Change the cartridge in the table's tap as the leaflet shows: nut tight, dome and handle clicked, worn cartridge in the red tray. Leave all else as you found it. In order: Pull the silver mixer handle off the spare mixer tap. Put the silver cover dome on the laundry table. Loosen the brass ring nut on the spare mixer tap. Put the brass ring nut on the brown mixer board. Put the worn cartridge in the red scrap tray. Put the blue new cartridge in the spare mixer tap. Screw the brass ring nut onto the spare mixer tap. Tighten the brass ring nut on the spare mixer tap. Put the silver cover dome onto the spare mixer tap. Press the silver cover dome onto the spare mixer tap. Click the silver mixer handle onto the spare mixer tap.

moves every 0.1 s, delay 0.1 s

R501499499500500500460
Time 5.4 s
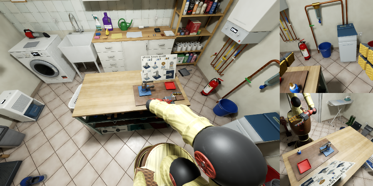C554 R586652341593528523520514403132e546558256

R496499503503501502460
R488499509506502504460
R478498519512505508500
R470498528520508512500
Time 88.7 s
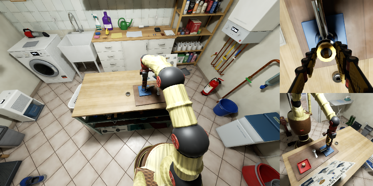C554 R514683416500600500486500401040e534572321

R500501499500548500500
R500501499500550501500
R501501499500551501500
R501501499500551500500
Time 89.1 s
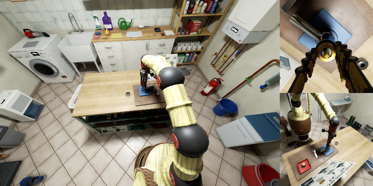C554 R514683416500600500424500435040e534572321

R501501499500550500500
R501501499501550500500
R501501499501551500500
R501501499501551500500
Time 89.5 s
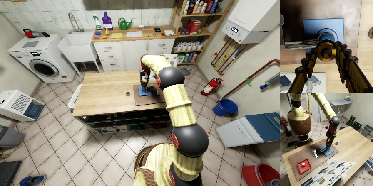C554 R514683416500600500400500504040e534572321

R501501499501550500500
R501501499501550500500
R501501499501550500500
R501501499501550500500
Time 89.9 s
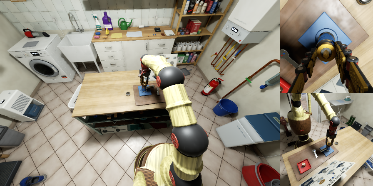C554 R514683416500600500429500571040e534572321

R501501499501551500500
R501501499501551500500
R502501499501550500500
R502501499501550500500
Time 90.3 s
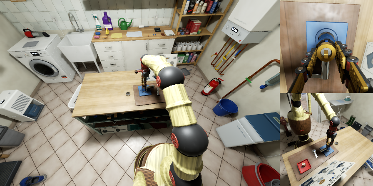C554 R514683416500600500496500600040e534572321

R502501499501551500500
R501501499501551500500
R501501498500550500500
R501501498500547500500
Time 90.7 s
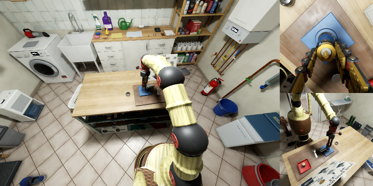C554 R514684416500600500565500576040e534572321

R501501498500530500500
hold
R501501498500502500500
hold
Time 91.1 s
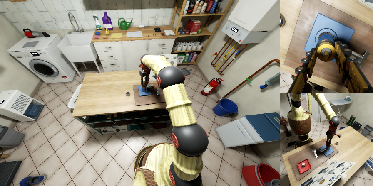C554 R514683416500600500583500557040e534572321

R501498499
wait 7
R501498498500500500512
hold
hold
hold
hold
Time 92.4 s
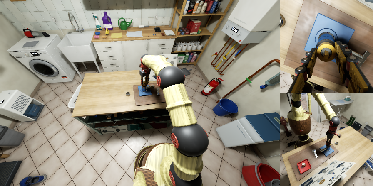C554 R514684416500600500583500557044e534571321

hold
hold
R501499499500487500500
R501500499501465500500
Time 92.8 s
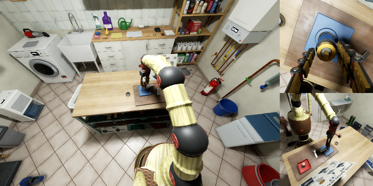C554 R514684416500600500581500558052e534572321

R501500499501452500500
R501499498500448500500
R501498498500448500500
R501498499500448500500
